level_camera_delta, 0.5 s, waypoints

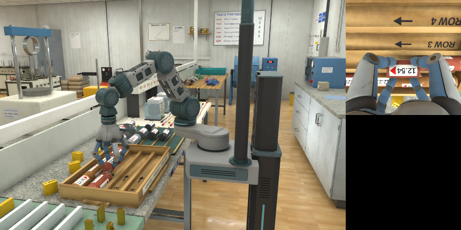R -255 455 1089, 0 100 0, -85 0 -52, 55, tips 0 -36 156, 37 0 156, 0 38 156, -38 0 156. Base. Camera 537, 0 24 97, 100 1 0

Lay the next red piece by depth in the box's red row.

R500531496500500500485t500525489i464504482m498461479r538504480 B500500500
